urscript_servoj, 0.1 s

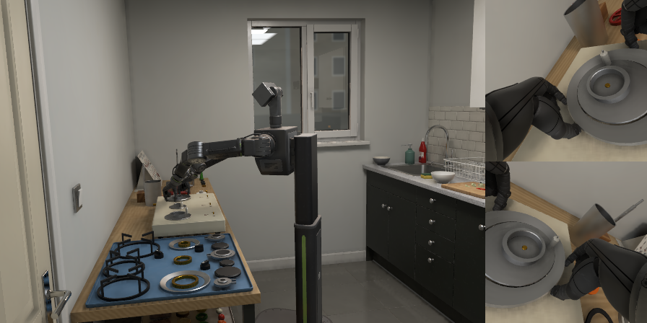R joints 81 21 -103 71 52 -51 71, 658 -72 88, 0 6 -100, 100 -1 0, 26, tips 13 12 105, 13 65 106, 5 36 63, -8 34 55, -18 33 50. L joints 88 20 -116 71 58 -43 75, 659 82 87, 0 -6 -100, -100 1 0, 26, tips 13 -13 104, 13 -66 105, 5 -37 63, -8 -34 56, -18 -33 50. Torso joints 829. Base. Camera -541 2077 609, 35 -93 -14, -94 -35 -3
servoj([1.4131, 0.3656, -1.7949, 1.2416, 0.9034, -0.8849, 1.2423]) # right
rq_move(173) # right
set_thumb([0.013, 0.012, 0.105]) # right
set_index([0.013, 0.065, 0.106]) # right
set_middle([0.005, 0.036, 0.063]) # right
set_ring([-0.008, 0.034, 0.055]) # right
set_little([-0.018, 0.033, 0.050]) # right
servoj([1.5409, 0.3484, -2.0244, 1.2478, 1.0202, -0.7524, 1.3059]) # left
rq_move(174) # left
set_thumb([0.013, -0.013, 0.104]) # left
set_index([0.013, -0.066, 0.105]) # left
set_middle([0.005, -0.037, 0.063]) # left
set_ring([-0.008, -0.034, 0.056]) # left
set_little([-0.018, -0.033, 0.050]) # left
set_torso([0.829])
set_base([0.000, 0.000, 0.0000])

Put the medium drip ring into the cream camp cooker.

servoj([1.4131, 0.3720, -1.7943, 1.2497, 0.9027, -0.8841, 1.2448]) # right
rq_move(181) # right
set_thumb([0.018, 0.014, 0.104]) # right
set_middle([0.005, 0.037, 0.062]) # right
set_ring([-0.009, 0.034, 0.056]) # right
set_little([-0.018, 0.033, 0.051]) # right
servoj([1.5401, 0.3489, -2.0232, 1.2447, 1.0238, -0.7483, 1.3013]) # left
rq_move(184) # left
set_thumb([0.018, -0.016, 0.104]) # left
set_index([0.014, -0.063, 0.105]) # left
set_ring([-0.008, -0.034, 0.055]) # left
set_little([-0.017, -0.033, 0.050]) # left
set_base([0.000, 0.000, -0.0003])
